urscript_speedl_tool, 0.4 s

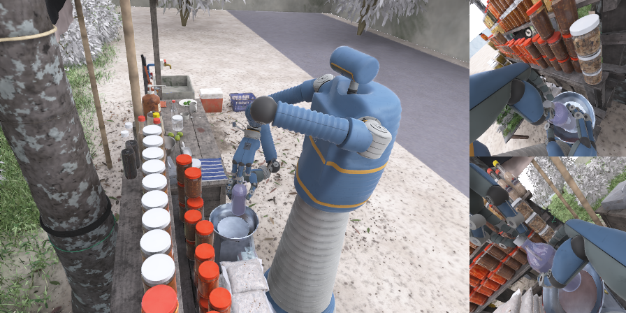R 98 1130 1331, -27 26 -93, -96 1 29, 77, tips 26 21 198, 36 124 199, 6 125 199, -22 123 194. L 92 1001 1328, 1 100 2, 31 -2 95, 24, tips 27 -49 197, 42 -95 199, 10 -102 199, -19 -69 90. Camera 1624, 4 55 83, 100 -7 0

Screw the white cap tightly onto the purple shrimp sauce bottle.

speedl(in_tool([0.000, -0.001, 0.000, 0.00, 0.00, 0.00]), a=5) # right
rq_move(152) # right
set_thumb([-0.003, 0.003, 0.002]) # right
set_index([0.000, 0.000, 0.000]) # right
set_middle([0.000, 0.000, 0.000]) # right
set_ring([0.000, 0.000, 0.000]) # right
speedl(in_tool([-0.002, 0.006, 0.000, 0.01, -0.01, 1.82]), a=5) # left
rq_move(241) # left
set_thumb([0.000, 0.000, 0.000]) # left
set_index([0.000, 0.000, 0.000]) # left
set_middle([0.000, 0.000, 0.000]) # left
set_ring([0.000, 0.000, 0.000]) # left
